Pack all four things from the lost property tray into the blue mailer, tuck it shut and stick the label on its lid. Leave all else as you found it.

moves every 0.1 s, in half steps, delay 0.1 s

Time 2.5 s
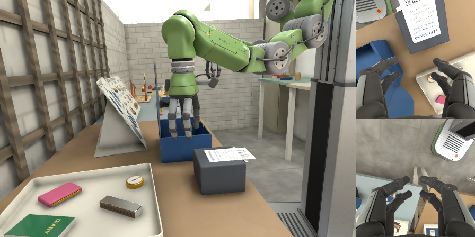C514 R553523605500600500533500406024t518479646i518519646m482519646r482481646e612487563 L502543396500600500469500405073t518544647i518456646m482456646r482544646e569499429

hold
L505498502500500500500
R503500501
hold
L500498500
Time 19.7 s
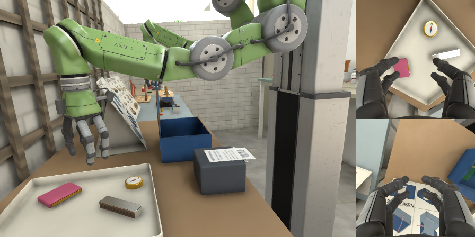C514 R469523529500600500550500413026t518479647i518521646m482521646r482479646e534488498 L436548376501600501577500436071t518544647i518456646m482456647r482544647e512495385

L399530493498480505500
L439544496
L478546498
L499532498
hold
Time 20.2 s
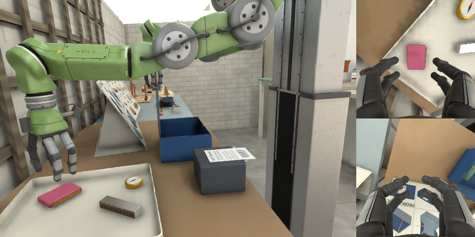C514 R469523529500600500550500413026t518479647i518521646m482521646r482479646e534488498 L422558375500600500582500443071t518544647i518456646m482456647r482544647e499491384

hold
hold
L502514499500498500500t500501500i500499500m500499500r500501500
L504526498
L504534498499498498500
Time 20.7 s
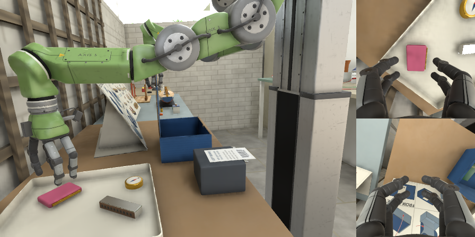C514 R469523529500600500550500413026t518479647i518521646m482521646r482479646e534488498 L422561375499600500583501444072t518544647i518456646m482456647r482544647e499492384

L504538500t500501500
L504538500
L504536500
L502532499
L502528499
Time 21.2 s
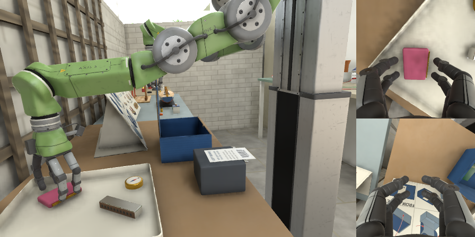C514 R469523529500600500550500413026t518479647i518521646m482521646r482479646e534488498 L422571375500600500583500444073t518545647i518456646m482456647r482544647e497493383

L502516499
L502504499
Lm500499500
L504504500i500499500
Lt500497500i500503500m500503500r500497500
Lt500495500i500505500m500505500r500495500
hold
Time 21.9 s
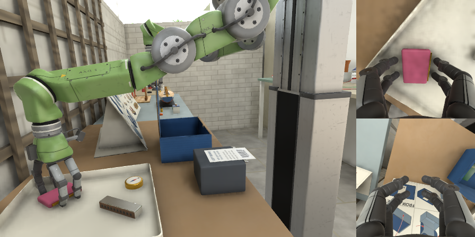C514 R469523529500600500550500413026t518479647i518521646m482521646r482479646e534488498 L422573375500600500583500444072t518544647i518456646m482456646r482545646e497492383

Lt500495500i500505500m500505500r500495500
Lt500495500i500505500m500505500r500495500
Lt500495500i500505500m500505500r500495500
Lt500495500i500505500m500505500r500495500
Lt500495500i500505500m500505500r500495500
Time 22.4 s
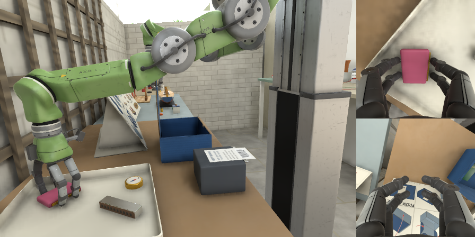C514 R469523529500600500550500413026t518479647i518521646m482521646r482479646e534488498 L422573375500600500583500444060t518537647i518461646m482462646r482540646e497493383

Lt500500499i500500501m500505500r500495500
Lm500500501r500495500
Lt500497500i500503500m500503500r500497500
Lt500491499i500510499m500510499r500491499
Lt500486498i500518497m500518497r500484497
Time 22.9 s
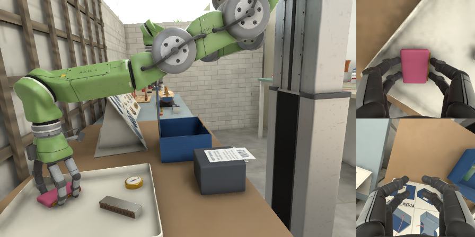C514 R469523529500600500550500413026t518479647i518521646m482521646r482479646e534488498 L422573374499600500583500444058t518535647i518462647m482463647r482537646e497493383

Lt500486497i500521496m500521496r500481496
L504500500
L506478499
L506450499
L509414500r500482497
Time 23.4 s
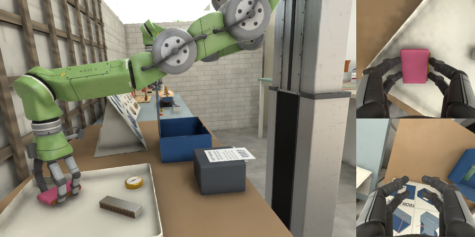C514 R468523529500600500550500413026t518479647i518521646m482521646r482479646e534488498 L422568374500600500583500444056t518535646i518463646m482464647r482536646e498493384

L522396502e522496502
L555406505502502499500
L591430506502506499500
L619460507501508497500
L628482507499510498500
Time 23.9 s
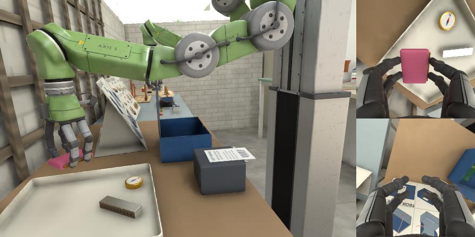C514 R469523529500600500550500413026t518479647i518521646m482521646r482479646e534487498 L439548376499600500581501441056t518535646i518463646m482464647r482536646e516497385

L632498509501510497500
L634502508501510497500
L632502509500510496500
L632500509500508496500e616516513
L632500509501508497500e618512514
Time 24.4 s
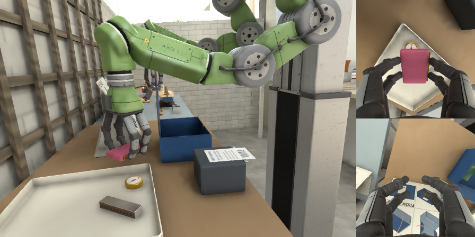C514 R469523529500600500550500413026t518479647i518521646m482521646r482479646e534487498 L473548378499600500576501435056t518535646i518463646m482464647r482536646e548504389

L631502512501510497500e622504517
R502498499 L630502526501512497500e622494517
L621502544501514497500e618490509
L599502572501524497500e598488493
L574502597501538497500e568488471
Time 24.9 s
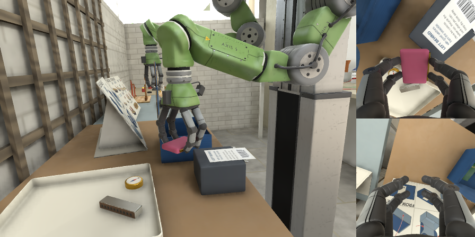C514 R469523529500600500550500413026t518479647i518521646m482521646r482479646e534488498 L504548388499600500566501425056t518535646i518463646m482464647r482536646e579504392

L539500615501546497500e519492458
L509500624501548497500e470498461
L486502627501546497500e434504483
L474502630504546498500e419508509
L471500624504546498500
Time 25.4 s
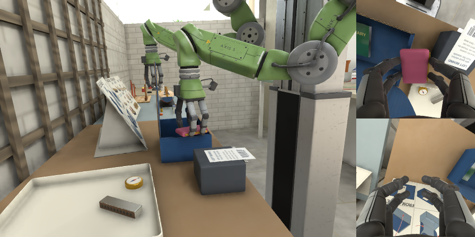C514 R469523528500600500550500413026t518479647i518521646m482521646r482479646e534488498 L505548420500600499531499405056t518535646i518463646m482464647r482536646e571504385

L475502615502544499500
L481510587503530501500
L489518556503514501500
L496514527
hold
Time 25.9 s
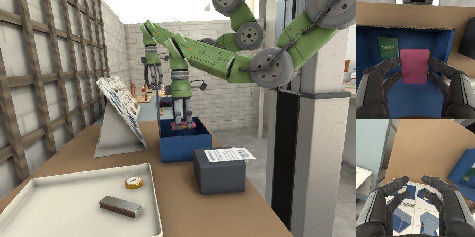C514 R469523529500600500550500413026t518479647i518521646m482521646r482479646e534488498 L500551440500600499509499400056t518535646i518463646m482464647r482536646e559505393

hold
hold
hold
hold
L502518499
L502540499503502501500
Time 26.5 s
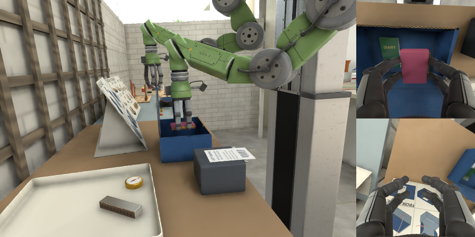C514 R469523529500600500550500413026t518479647i518521646m482521646r482479646e534488498 L500551440500600500509500400056t518535646i518463646m482464647r482536646e559506393

L502560499
L502570499
L504566498
L504554498
L502540499
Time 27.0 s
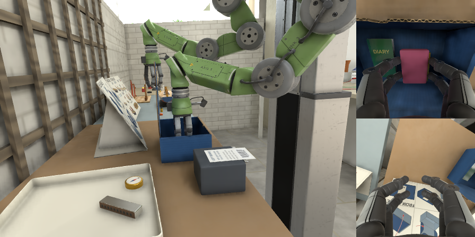C514 R469523529500600500550500413026t518479647i518521646m482521646r482479646e534488498 L501567440500600501508501400056t518535646i518463646m482464647r482536646e560512391

L502532499
L502518499
hold
L504500498
L504500498500500500500
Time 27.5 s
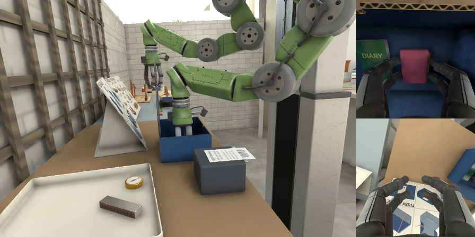C514 R469523529500600500550500413026t518479647i518521646m482521646r482479646e534488498 L500573440500600501508501400056t518535646i518463646m482464647r482535646e561513391

Lt500490498i500515497m500515497r500487498
Lt500497500i500505500m500505500r500495500
Lt500501500i500499500m500499500r500501500
Lt500501500i500499500m500499500r500501500
Lt500502500i500498500m500498500r500502500
Lt500502500i500498500m500498500r500502500
Lt500506500i500495500m500495500r500506500
Lt500506500m500494500r500507500
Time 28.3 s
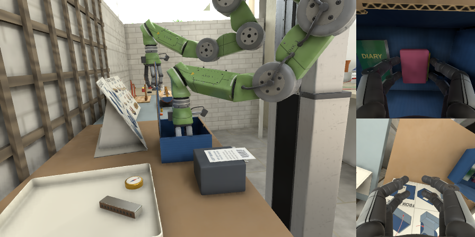C514 R469523529500600500550500413026t518479647i518521646m482521646r482479646e534488498 L501573440500600501508501400064t518539647i518459647m482460647r482538646e561513391

Li500498500m500494500r500508500
Lm500495500r500507501
L502496499
L502476499m500500499
L502452499m500502500r500499500
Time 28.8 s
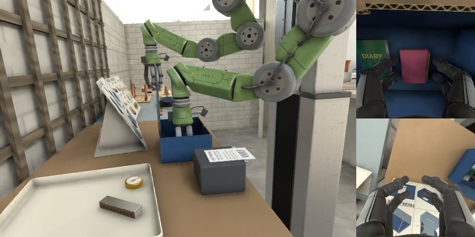C514 R469523529500600500550500413026t518479647i518521646m482521646r482479646e534488498 L501571440500600500508500400070t518543647i518457647m482454647r482547647e561513391

L502422499r500497500
L503404494500502500500e494476506
L505404470500510500500m500501500
L507422437499518498500
L511456406499528498500r500499500
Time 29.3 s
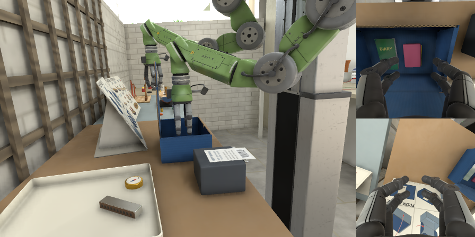C514 R469523529500600500550500413026t518479647i518521646m482521646r482479646e534488498 L501549434500600501501501400070t518543647i518457647m482456646r482544647e562506390

L511484385498536501500
L507498376498538501500
L492500375497536499500
L473502381497532499500
L457500385497526499500e478504523
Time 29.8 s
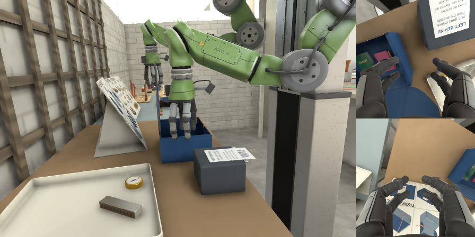C514 R469523528500600500550500413026t518479647i518521646m482521646r482479646e534488498 L500547403500600502471502404070t518543647i518457647m482457646r482543647e572508389

L443500392497518499500
L431500396496512502500
L422502401496510502500
L420500405498510501500
L417498408498510501500
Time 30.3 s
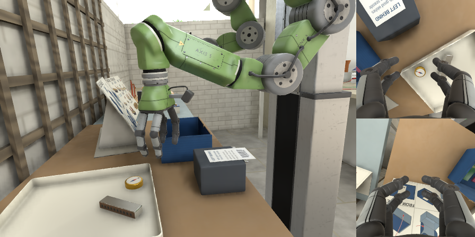C514 R469523529500600500550500413026t518479647i518521646m482521646r482479646e534487498 L482548377501600501459502409070t518543647i518457647m482457646r482543647e553509389

L416502411496508502500
L423516419496506502500
L436532430499506503500
L464544458499504503500
L489546483
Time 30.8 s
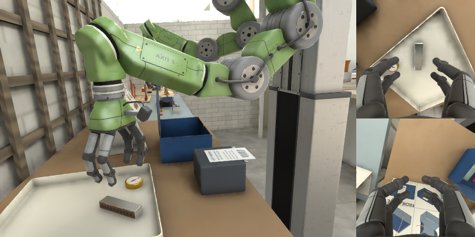C514 R468523528500600500550500413026t518479647i518521646m482521646r482479646e534487498 L464554358501600502454502411070t518543647i518457647m482457646r482543647e534510382

L501530497
Le509488504
hold
hold
hold
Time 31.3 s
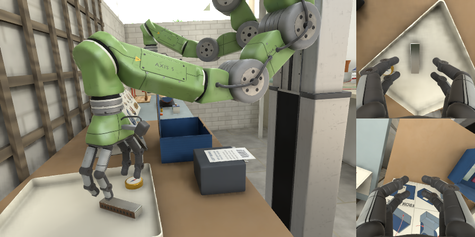C514 R469523529500600500550500413026t518479647i518521646m482521646r482479646e534487498 L464558358500600501454501411070t518543647i518457647m482457646r482543647e535511382

hold
hold
L503506501t500494500i500506500m500506500r500495500
L502512504t500489500i500511500m500511500r500489500
L502516504498498501500t500488500i500512500m500512500r500488500
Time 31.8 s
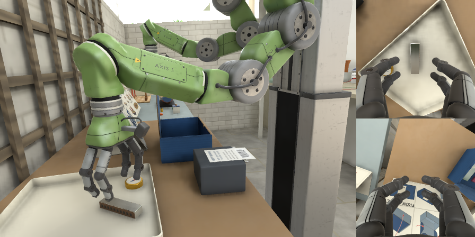C514 R469523528500600500550500413026t518479647i518521646m482521646r482479646e534487498 L464559358500600501454501411061t518538647i518461647m482461646r482539647e536511382

L499520503t500490500i500511500m500511500r500489500
L501522502500498500500t500496499i500506499m500506499r500494499
L501522502500498500500t500498500i500502500m500501500r500498500
L501522502t500498500i500503500m500502500r500496499
L501522502t500493499i500509499m500509499r500490498
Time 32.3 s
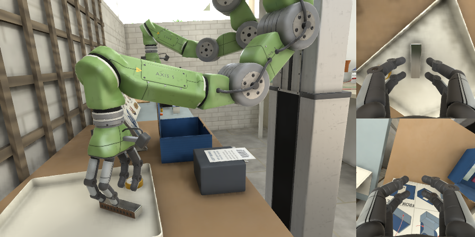C514 R469523528500600500550500413026t518479647i518521646m482521646r482479646e534487498 L464565359500600500455500411042t518529647i518471646m482470646r482529647e536513383

L503522501t500498500i500503500m500503500r500497500
L502520499t500501500i500499500m500500501r500501500
L502520499
L502518499
L503518501
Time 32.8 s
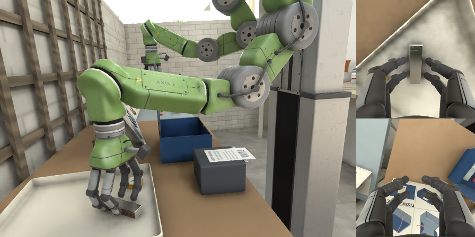C514 R469523529500600500550500413026t518479647i518521646m482521646r482479646e534487498 L464571359500600500455500411039t518528646i518473646m482473647r482527646e537515383

L501514502
L500506500
hold
Lm500499500
hold
Lt500498500i500502500m500503500r500498500
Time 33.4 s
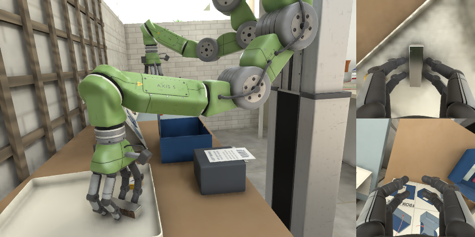C514 R469523529500600500550500413026t518479647i518521646m482521646r482479646e534487498 L463573359500600500455500411040t518528646i518472646m482472646r482528646e536515383

Lt500496500i500504500m500504500r500496500
Lt500496500
Lt500496500i500504500m500505500r500496500
Lt500496500i500504500r500496500
Lt500496500i500504500m500504500r500496500
Lt500496500i500504500m500504500r500496500
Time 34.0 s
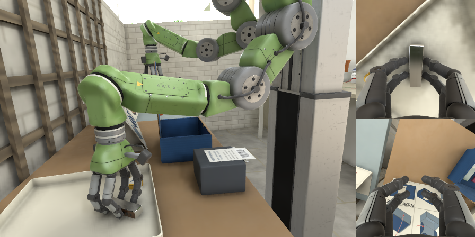C514 R469523529500600500550500413026t518479647i518521646m482521646r482479646e534487498 L463573359500600500455500411029t518522646i518477646m482477646r482522646e536515383

Lt500496500i500504500m500504500r500496500
Lt500496500i500501500m500504500r500496500
Lt500499500i500502500m500502500r500498500
L504504500t500494498i500509497m500509497r500491497
Lt500490496i500517494m500516494r500485494
L504500500t500488495i500519493m500518493r500483493
L503480501i500517494
L503452501
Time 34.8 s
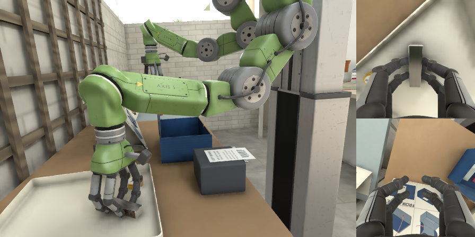C514 R469523529500600500550500413026t518479647i518521646m482521646r482479646e534487498 L464573359500600500455500411022t518518646i518480646m482480646r482518646e537515383

L504418503
L514400509500498500500
L537406528500494500500
L567426548502488499500
L588456564501484497500
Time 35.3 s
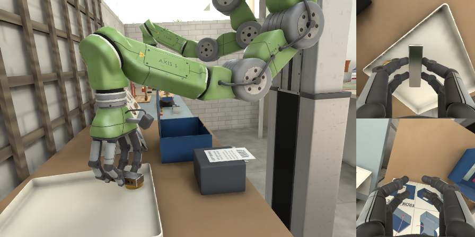C514 R469523528500600500550500413026t518479647i518521646m482521646r482479646e534487498 L469552363499600499458499409022t518518646i518480646m482480646r482518646e543509385

L598480573501482497500
L597496580502482499500
L593500584502480499500
L583502592502480499500
L571502603503482496500
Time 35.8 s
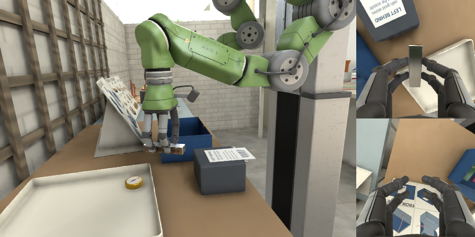C514 R469523529500600500550500413026t518479647i518521646m482521646r482479646e534487498 L492547383499600499474499403022t518518646i518480646m482480646r482518646e569506391

L553500612503482496500
L538500618502482499500
L524500621502484499500
L512502625504484498500
L501500626504484498500
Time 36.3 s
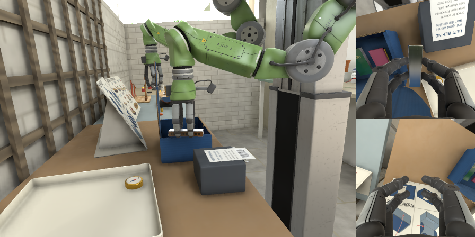C514 R469523529500600500550500413026t518479647i518521646m482521646r482479646e534487498 L503547413500600498489498401022t518518646i518480646m482480646r482518646e571501386

L495500627503486501500
L491498627503486501500
L490498626503486501500
L491500620502486499500
L493502610503486501500
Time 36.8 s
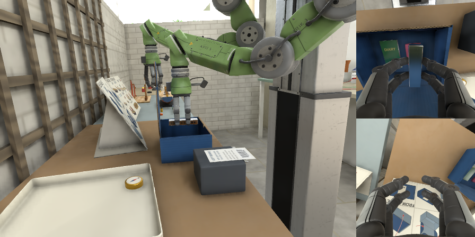C514 R469523529500600500550500413026t518479647i518521646m482521646r482479646e534487498 L500548446500600498502498400022t518518646i518480646m482480646r482518646e555498397

L494510582504490500500
L498516551
L502514524503498501500
L502504508
hold
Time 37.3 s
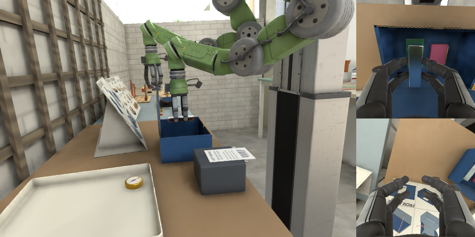C514 R469523529500600500550500413026t518479647i518521646m482521646r482479646e534487498 L499551462500600499508499400022t518518646i518480646m482480646r482518646e549498404

hold
hold
hold
L501500497
hold
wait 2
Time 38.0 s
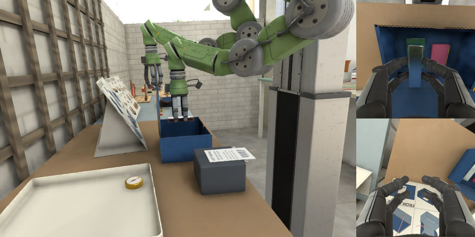C514 R469523529500600500550500413026t518479647i518521646m482521646r482479646e534487498 L499551461500600500508500400022t518518646i518480646m482480646r482518646e549498404

L504514495
L505532493
L503550494e503528494
L503560496
L504558498
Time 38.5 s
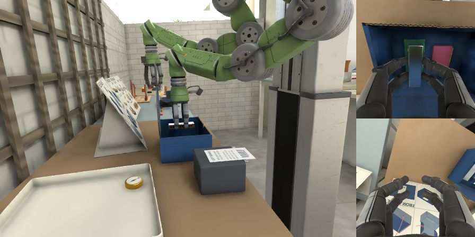C514 R469523529500600500550500413026t518479647i518521646m482521646r482479646e534488498 L499561460500600500508500400022t518518646i518480646m482480646r482518646e550503403

L502544499
L502536499
L502528499
L502514499
hold
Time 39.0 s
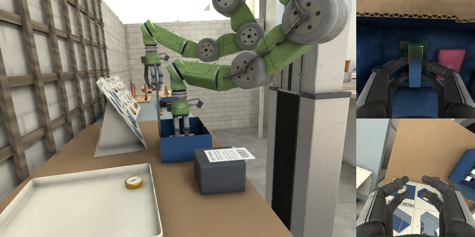C514 R469523529500600500550500413026t518479647i518521646m482521646r482479646e534488498 L499570461500600500508500400022t518518646i518480646m482480646r482518646e550506403

hold
L504500498t500491497i500513496m500512496r500488496
Lt500497499i500505499m500504499r500496499
Lt500501500i500499500m500499500r500501500
Lt500501500i500499500m500499500r500501500
Lt500502500i500498500m500498500r500502500
Lt500502500i500498500m500498500r500502500
Lt500507500i500494500m500495500r500506500
Lt500512500i500489500m500489500r500511500
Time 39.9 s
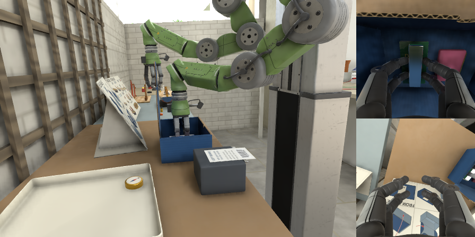C514 R469523529500600500550500413026t518479647i518521646m482521646r482479646e534488498 L499570461500600500508500400030t518522646i518477646m482477646r482522646e550506403

Lm500491500r500511500
hold
hold
Lm500499500
L501494497
L501472497
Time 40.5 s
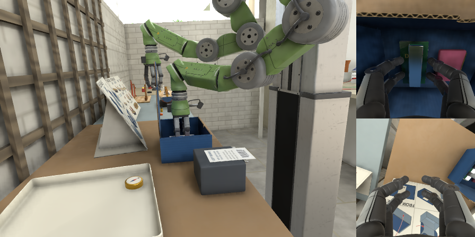C514 R469523529500600500550500413026t518479647i518521646m482521646r482479646e534488498 L499570461500600500508500400050t518533646i518467646m482468646r482533646e550506403

L502444499
L502412495
L506396481
L512418442
L521456398
